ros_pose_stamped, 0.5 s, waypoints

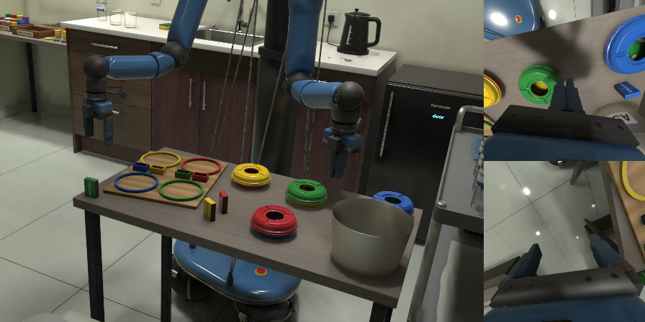R 539 -214 67, 0 0 -100, 0 100 0, 94. L 246 486 94, 1 0 -100, 9 100 0, 6. Base. Camera 1424 1099 653, -72 -58 -38, -65 76 7
right_pose: {position: {x: 0.5394, y: -0.2144, z: 0.0672}, orientation: {x: 0.000, y: -1.000, z: 0.000, w: 0.000}}
right_gripper: {position: 0.0940}
left_pose: {position: {x: 0.2457, y: 0.4858, z: 0.0944}, orientation: {x: 0.047, y: 0.999, z: -0.001, w: 0.004}}
left_gripper: {position: 0.0056}
base: {forward: 0.0000, left: 0.0000, turn_left: 0.000}

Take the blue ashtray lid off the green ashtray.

right_pose: {position: {x: 0.5392, y: -0.2141, z: 0.0679}, orientation: {x: 0.000, y: -1.000, z: 0.000, w: 0.000}}
left_pose: {position: {x: 0.1963, y: 0.5896, z: 0.0903}, orientation: {x: 0.049, y: 0.999, z: 0.002, w: 0.001}}
left_gripper: {position: 0.0078}
